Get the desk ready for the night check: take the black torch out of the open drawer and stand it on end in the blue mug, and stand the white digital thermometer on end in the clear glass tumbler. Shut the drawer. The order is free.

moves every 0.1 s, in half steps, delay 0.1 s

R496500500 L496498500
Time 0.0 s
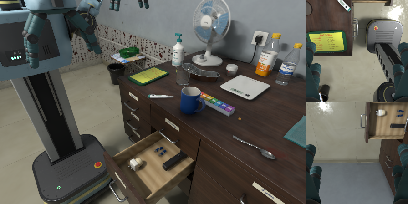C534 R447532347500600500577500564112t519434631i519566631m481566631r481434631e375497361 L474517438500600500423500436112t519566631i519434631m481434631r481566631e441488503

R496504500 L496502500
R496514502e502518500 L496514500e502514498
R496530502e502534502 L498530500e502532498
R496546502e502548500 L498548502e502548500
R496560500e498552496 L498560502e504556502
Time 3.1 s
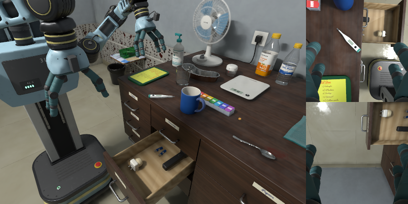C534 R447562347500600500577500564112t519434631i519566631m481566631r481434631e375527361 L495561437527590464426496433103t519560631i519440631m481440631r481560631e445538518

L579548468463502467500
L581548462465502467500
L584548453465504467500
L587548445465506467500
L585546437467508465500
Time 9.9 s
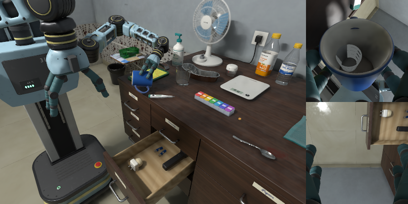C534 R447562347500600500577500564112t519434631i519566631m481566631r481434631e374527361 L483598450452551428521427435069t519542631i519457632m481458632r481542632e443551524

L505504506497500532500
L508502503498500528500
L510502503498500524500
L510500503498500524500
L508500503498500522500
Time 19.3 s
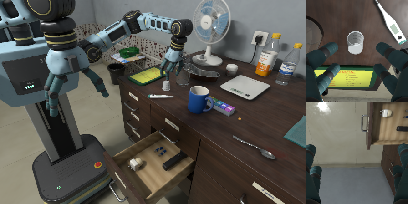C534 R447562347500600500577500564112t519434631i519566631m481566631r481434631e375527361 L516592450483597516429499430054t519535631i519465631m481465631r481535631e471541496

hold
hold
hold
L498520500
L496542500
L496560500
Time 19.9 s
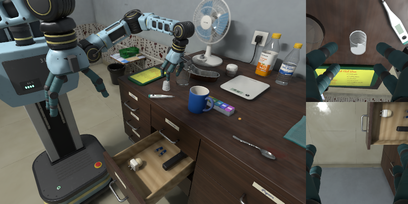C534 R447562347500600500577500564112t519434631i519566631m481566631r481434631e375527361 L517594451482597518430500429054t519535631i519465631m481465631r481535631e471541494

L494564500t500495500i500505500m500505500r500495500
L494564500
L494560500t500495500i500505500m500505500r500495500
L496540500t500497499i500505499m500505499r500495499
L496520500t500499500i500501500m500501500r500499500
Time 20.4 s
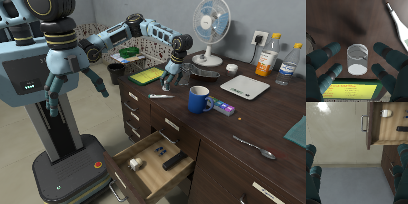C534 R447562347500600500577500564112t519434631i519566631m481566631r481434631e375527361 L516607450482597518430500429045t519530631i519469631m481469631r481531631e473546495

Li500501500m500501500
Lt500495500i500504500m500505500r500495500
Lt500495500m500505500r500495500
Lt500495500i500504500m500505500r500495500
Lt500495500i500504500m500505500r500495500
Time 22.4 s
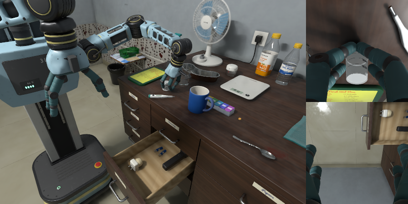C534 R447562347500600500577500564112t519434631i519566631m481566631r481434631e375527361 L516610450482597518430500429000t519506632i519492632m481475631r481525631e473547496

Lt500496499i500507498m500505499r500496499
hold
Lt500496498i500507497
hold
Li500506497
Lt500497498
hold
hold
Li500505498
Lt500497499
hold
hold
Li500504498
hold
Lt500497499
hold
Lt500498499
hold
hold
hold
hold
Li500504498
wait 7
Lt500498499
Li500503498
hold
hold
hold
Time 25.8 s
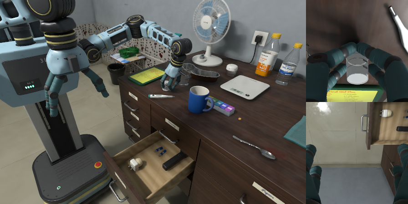C534 R447562347500600500577500564112t519434631i519566631m481566631r481434631e375527361 L516610450482597518430500429000t519506631i519493631m481477631r481525631e473547496

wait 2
L496476502498496496500
L496454502499492490500
L496452502498486480500
L494468502496478472500
L494484502497474466500
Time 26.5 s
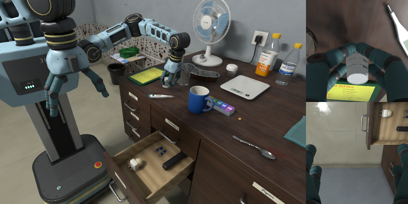C534 R447562347500600500577500564112t519434631i519566631m481566631r481434631e375527361 L516604450488598516434504425000t519506631i519493631m481477631r481525631e472545498

L494490502495472463500
L494492502495472461500
L492492501495470461500
L494494502495470461500
L494494500495470463500
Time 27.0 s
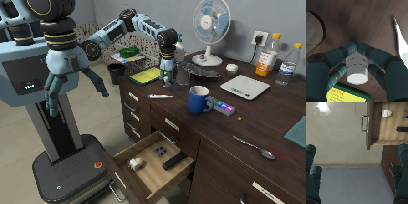C534 R447562347500600500577500564112t519434631i519566631m481566631r481434631e375527361 L516602451512598513454517413000t519506631i519493631m481477631r481525631e464541504

L494494500495472463500
L494494500495472463500
L494494500495472461500
L494494500497470462500
L494494500497470462500
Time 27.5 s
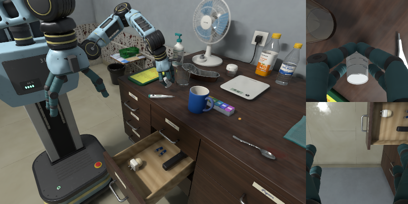C534 R447562347500600500577500564112t519434631i519566631m481566631r481434631e375528361 L516601450536592515479523405000t519506631i519493631m481477631r481525631e458534506

L494494500495472461500
L494494500495472461500
L494494500495472461500
L494494500495470461500
L496496500495470461500
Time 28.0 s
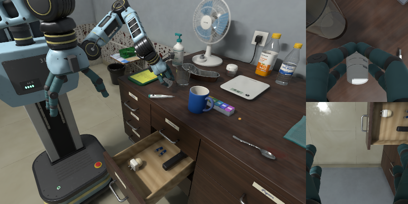C534 R447562347500600500577500564112t519434631i519566631m481566631r481434631e375528361 L516600451556580522506523403000t519506631i519493631m481477631r481525631e456530505

L496496498495470461500
L496496498495472461500
L496496498495472461500
L496496500495472461500
L496496498495472463500
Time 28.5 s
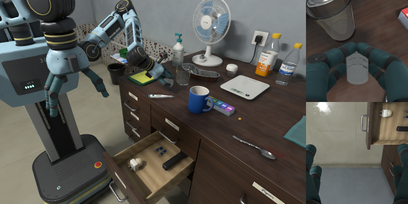C534 R447562347500600500577500564112t519434631i519566631m481566631r481434631e375527361 L516599450570563533532514406000t519506631i519493631m481477631r481525631e461530499

L496498500495472465500
L496506500496476470500e540518457
L496516500498480474500
L496528500499488482500
L498534500499494490500t500499499
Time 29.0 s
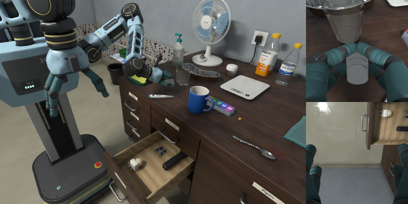C534 R447562347500600500577500564112t519434631i519566631m481566631r481434631e375527361 L515600450576547545550502413000t519506631i519493631m481477631r481525631e469534491

L498526500t500507500i500496500m500500499r500499499
Lt500521501i500481501m500494500r500505500
Lt500528501i500472501m500489500r500509500
Lt500523500i500476500m500490500r500509500
Lt500512499
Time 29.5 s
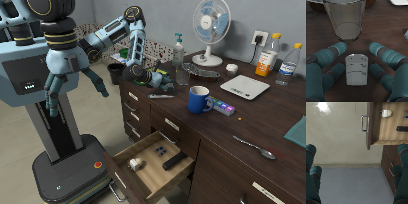C534 R447562347500600500577500564112t519434631i519566631m481566631r481434631e375527361 L515605450577545546552500414039t519529632i519473632m481470631r481530631e473537488

Li500494499r500503500
Li500498500
Lt500499500
Li500501500
hold
Lt500499500
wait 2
L496470498498498504500
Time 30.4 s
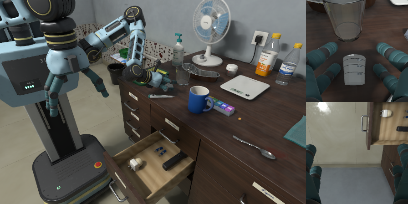C534 R447562347500600500577500564112t519434631i519566631m481566631r481434631e375527361 L515605450577545546551500414054t519535631i519465631m481466631r481534631e472537488

L497442494493496509500
L497428492486494519500
L497430490480494528500
L499444492473496534500
L500458498469498536500
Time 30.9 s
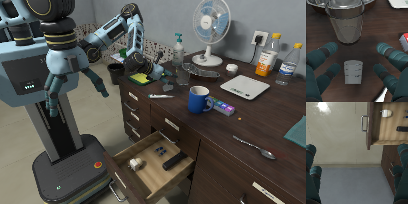C534 R447562347500600500577500564112t519434631i519566631m481566631r481434631e375527361 L515595449570555545554500416054t519535631i519465631m481466631r481534631e468534494

L504472504467500535500
L505484510467502535500
L507492515467504533500
L507498517465506533500
L509502519465508531500
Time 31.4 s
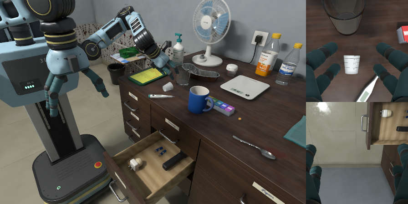C534 R447562347500600500577500564112t519434631i519566631m481566631r481434631e375528361 L516590450552580529555495416054t519535631i519465631m481466631r481534631e462538506

L508504521465508531500
L510508523466508529500
L510512523468506527500
L509526519474506522500
L505542512483504515500
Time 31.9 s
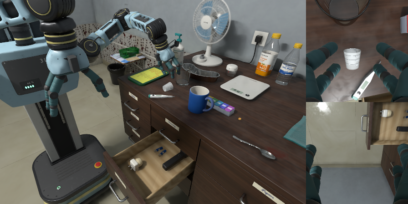C534 R447562347500600500577500564112t519434631i519566631m481566631r481434631e375528361 L518592453533594504552486416054t519535631i519465631m481466631r481534631e455541513

L503556506491502507500
L502562502t500495500i500505500m500505500r500495500
L502564500
L500560500t500495500i500505500
L500542500t500498500m500503500r500497500
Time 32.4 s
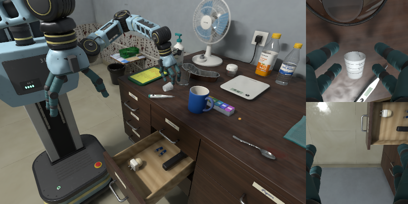C534 R447562347500600500577500564112t519434631i519566631m481566631r481434631e375528361 L519604455526597496552483416047t519531631i519468631m481469631r481531631e455543514

Lt500495499i500507499m500507499r500493499
L498506502t500498500i500503500m500503500r500497500
Lt500496499i500506499m500505499r500495499
Lt500496501i500504501m500504501r500496501
Li500504501m500500501r500501501
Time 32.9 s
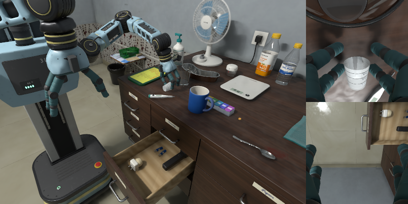C534 R447562347500600500577500564112t519434631i519566631m481566631r481434631e375527361 L519609455526596496552483416036t519526631i519474631m481474630r481526630e455544514

Lt500496501i500504501m500498501
Lt500495500i500505500
Lt500494500i500506500m500499500
Lt500494500i500506500
Lt500495500i500506500
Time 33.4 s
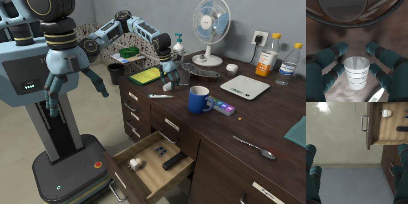C534 R447562347500600500577500564112t519434631i519566631m481566631r481434631e375528361 L519609455526596496552483416022t519519631i519481631m481473631r481527631e455544514

Lt500494500i500506500
Lt500494500i500506500
Lt500494500i500506500
Lt500494500i500506500
Lt500494500i500506500
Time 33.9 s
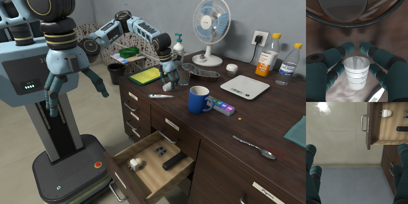C534 R447562347500600500577500564112t519434631i519566631m481566631r481434631e375528361 L519609455526596496552483416005t519510631i519489631m481473631r481527631e455544514

Lt500498499i500504498m500505499r500495499
Lt500495498i500508497m500510498r500490498
Lt500498500i500503500m500506500r500494500
Lt500496499i500505498m500504499r500496499
Lt500496498i500506497m500505498r500495498
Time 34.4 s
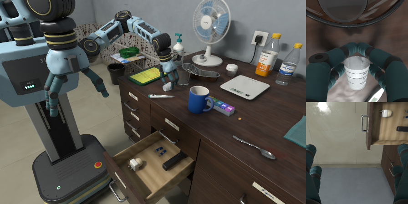C534 R447562347500600500577500564112t519434631i519566631m481566631r481434631e375528361 L519609455526596496552483416000t519506631i519493632m481475631r481525631e455544514

hold
Lm500505499r500495499
hold
hold
Li500505498
Lt500497499
hold
hold
hold
hold
Li500504498
Lt500498499
hold
hold
Lt500498498
Li500504498
hold
hold
hold
hold
hold
hold
hold
hold
Li500503498
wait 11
L498494498
L497470494
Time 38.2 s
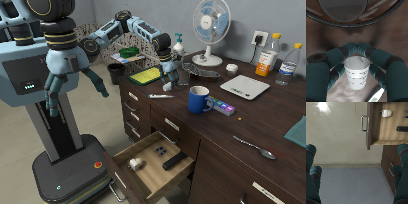C534 R447562347500600500577500564112t519434631i519566631m481566631r481434631e375528361 L519609455526596496552483416000t519506630i519493630m481475631r481525631e455544514

L497448484500500502500
L496448450500502506500
L495464409501504510500
L495482383505504508500
L496496377508502505500e618678401
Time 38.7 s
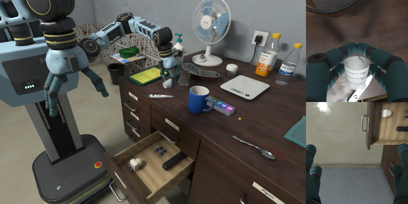C534 R447562347500600500577500564112t519434631i519566631m481566631r481434631e375528361 L519601447523597496551484415000t519506630i519493630m481475631r481525631e461547511

L498502379512498495500e605700364
L498502377517496485500e581662342
L496494377524498474500e561576342
L497488389529500466500e543508371
L499486414531500460500t500499500e530464404
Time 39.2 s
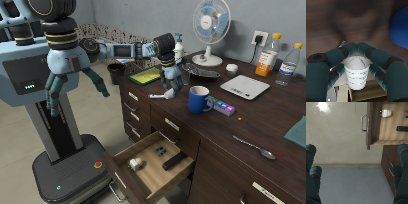C534 R448562347500600500577500564112t519434631i519566631m481566631r481434631e375527361 L519602423526596506551492414000t519506630i519493630m481475631r481525631e481578485

L503486438529500458500e520452429
L506488454527498458500t500498499e513452443
Re502502500 L507490464527498460500t500498499e508450448
Re504506500 L506492472527498460500e506448452
L506492478527500460500e502450454
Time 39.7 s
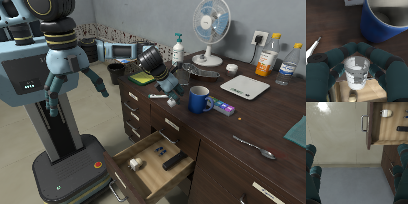C534 R447562347500600500577500563112t519434631i519566631m481566631r481434631e374527361 L521599409552582526550496413000t519506630i519493630m481475631r481525631e485570469

L507492485525500460500e499452458
L507492489525500460500e496448454
L507494491525498460500e494452453
L506494495526498458500e490454447
L508492497526498458500e486452445
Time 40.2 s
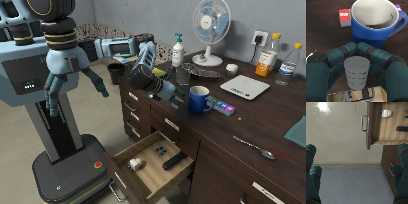C534 R447562347500600500577500564112t519434631i519566631m481566631r481434631e374527361 L523598405572557540550498413000t519506630i519493630m481475631r481525631e485559459

L508492501525498460500e483452442
L508492503525498462500e482462444
L506494502523498466500e480466446
L506504502518500471500
L504518502512500479500
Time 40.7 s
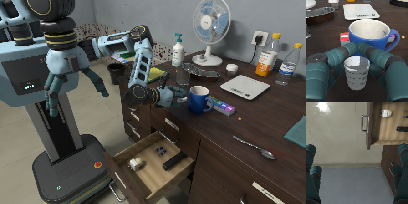C534 R447562347500600500577500564112t519434631i519566631m481566631r481434631e375527361 L526596405583526549551500414000t519506630i519493630m481475631r481525631e482550448

L500532502507500489500
L498540502
L498532500t500503500i500498500m500503499r500497499
L498518500t500516502i500485502m500497500r500503500
Lt500526501i500473501m500491500r500509500
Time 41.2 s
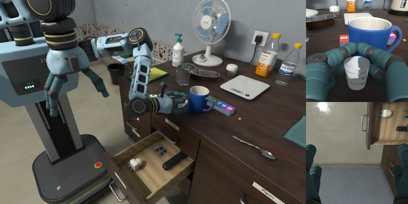C534 R447562347500600500577500564112t519434631i519566631m481566631r481434631e375527361 L526602405585515550551500414000t519507630i519493630m481475631r481525631e481553443

Lt500526500i500473500m500491500r500510500
Lt500516499i500482499
Lt500506499i500492499m500496500r500504500
hold
hold
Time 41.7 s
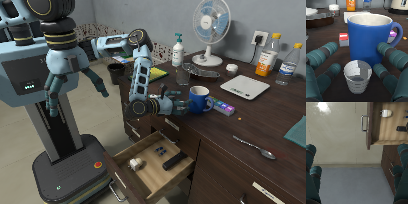C534 R447562347500600500577500564112t519434631i519566631m481566631r481434631e375527361 L526603405585515550551500414056t519536631i519465631m481466631r481535631e481553442

hold
L479476490t500499500i500501500e488474481
L460458479502502500500t500496500i500504500m500503500r500497500e476452470
L447458464509508507500i500505500m500506500r500494500e473450466
L447474458519514516500i500503500m500503500r500497500
L459498457526520522500t500497499i500505499m500505499r500495499
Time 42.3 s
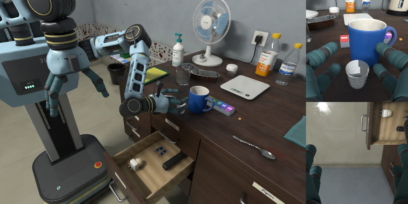C534 R447562347500600500577500564112t519434631i519566631m481566631r481434631e375527361 L522598402586515549549502413050t519533631i519467631m481467631r481533631e478547439

L469516461530524525500t500499500i500501500m500499500r500501500
L477528464530526527500
L479532466530526527500t500501501i500498501
L479534468530526527500
L481534468530528527500
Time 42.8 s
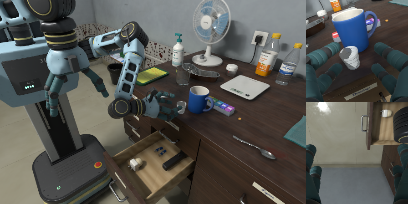C534 R447562347500600500577500564112t519434631i519566631m481566631r481434631e375527361 L515601393590522538532527409047t519532631i519469631m481468631r481532631e476545434

L481534468532528527500
L482534470530528527500
L482534472530528527500
L482534472530528527500
L484534473530528527500
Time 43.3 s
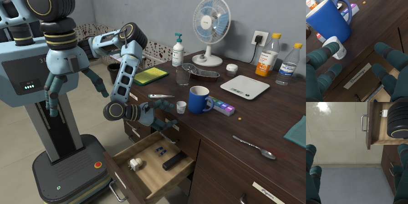C534 R447562347500600500577500564112t519434631i519566631m481566631r481434631e375527361 L512609387591532526506551415049t519532631i519467631m481468631r481532631e475546432

L484534475530528527500e508518503
L484534477530528527500e510520505
L486534477530530525500e513526509
L488534479530530525500e513528509
L488536479530530525500e515532511
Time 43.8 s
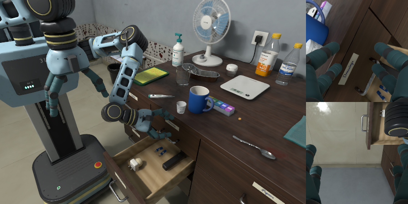C534 R447562347500600500577500564112t519434631i519566631m481566631r481434631e375527361 L509617381588544516479568430049t519532631i519467631m481468631r481532631e476548432

L488536481530530525500e513534509
L488536481530530525500e511528509
L487536483528530524500e511534509
L489536483528530524500e509528509
L491536487528530524500e507520509
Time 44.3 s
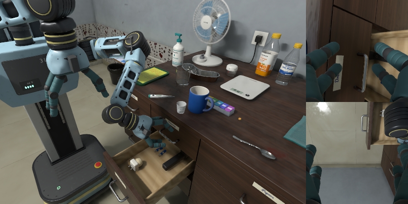C534 R447562347500600500577500564112t519434631i519566631m481566631r481434631e375527361 L506625376582557509453575454049t519532631i519467631m481468631r481532631e478554435

L491536487528530524500
L491536489530530525500
L493536489528530524500
L493538491528532524500
L495538492528532524500
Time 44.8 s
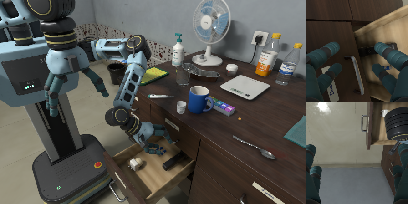C534 R447562347500600500577500564112t519434631i519566631m481566631r481434631e375527361 L505634373572569506433572483049t519532631i519467631m481468631r481532631e479558435

L495538494528532524500
L494538496528532524500
L496538498528532524500
L496540498528532524500
L498540500526532524500
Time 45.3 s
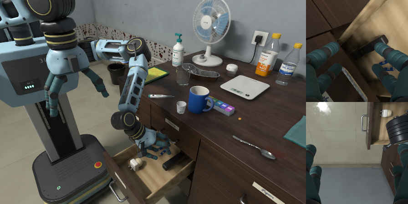C534 R447562347500600500577500564112t519434631i519566631m481566631r481434631e375527361 L504643372560580507420559514049t519532631i519467631m481468631r481532631e479560434

L498540502526532524500
L500540504526532524500
L500540506526534524500
L501542508526534524500
L503542512524534524500
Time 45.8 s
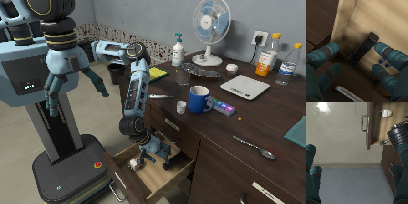C534 R447562347500600500577500564112t519434631i519566631m481566631r481434631e375527361 L503652373547588511418539543049t519532631i519467631m481468631r481532631e479565433

L503542514524534524500
L505542514524534524500
L505542516524534522500
L505540516522534522500
L505534516518528520500
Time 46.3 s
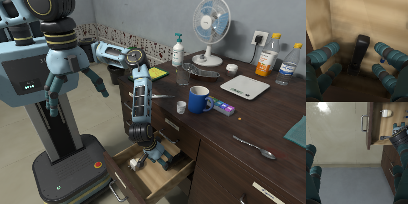C534 R447562347500600500577500564112t519434631i519566631m481566631r481434631e375527361 L504661375535592517428514568049t519532631i519467631m481468631r481532631e478571431

L503528516515522515500
L501516510509514509500
L500508506
hold
hold
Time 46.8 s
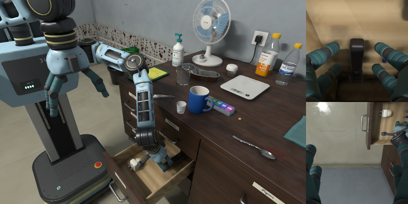C534 R447562347500600500577500564112t519434631i519566631m481566631r481434631e375527361 L505667378528593522438500578049t519532631i519467631m481468631r481532631e477575430

hold
L509514509
L519530518
L526544524500502498500
L528544524
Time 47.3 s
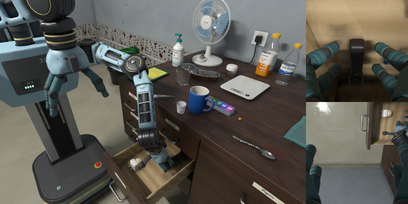C534 R447562347500600500577500564112t519434631i519566631m481566631r481434631e375527361 L507670380528593522438500579049t519532631i519467631m481468631r481532631e477576430

L522540522
L517530517t500499500i500501500m500501500r500499500
L513524513t500494499i500509499m500509499r500491499
L511520511t500499500i500501500m500501500r500499500
L505514506t500492499i500511498m500511498r500489498
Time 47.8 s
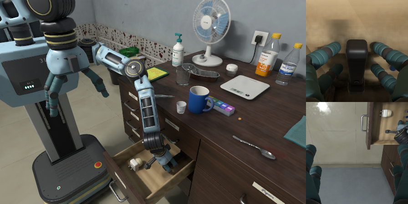C534 R447562347500600500577500564112t519434631i519566631m481566631r481434631e375527361 L512678384529593522439500579042t519529631i519471631m481472631r481528631e476581431

Lt500501500i500498500m500498500r500502500
hold
Lt500496501i500504501m500503501r500497501
Lt500496500i500504500m500504500r500496500
Lt500495500i500505500
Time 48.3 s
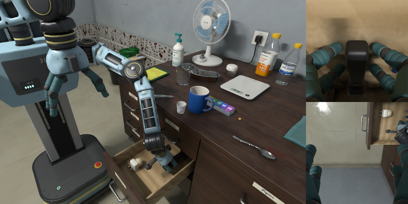C534 R447562347500600500577500564112t519434631i519566631m481566631r481434631e375527361 L513679384529593522439500579037t518527631i519474631m481474631r481526631e476583431

Lt500495500i500505500m500505500r500495500
Lt500495500i500505500
Lt500495500i500505500m500499500r500501500
Lt500494498i500509497m500509497r500491497
Lt500483493i500527488m500527488r500473488
Lt500473487i500541476m500541477r500459477
Lt500471485i500543472m500543473r500457473
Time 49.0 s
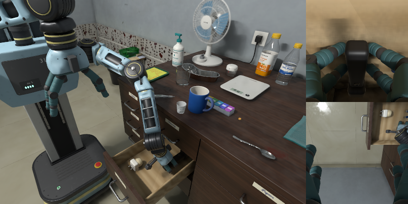C534 R447562347500600500577500564112t519434631i519566631m481566631r481434631e375527361 L513679384529593522439501579027t518521631i519478631m481478630r481521630e476583431

L498500502502500500500
hold
Li500543473r500459474
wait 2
L481490488500500502500
L462478473498500504500
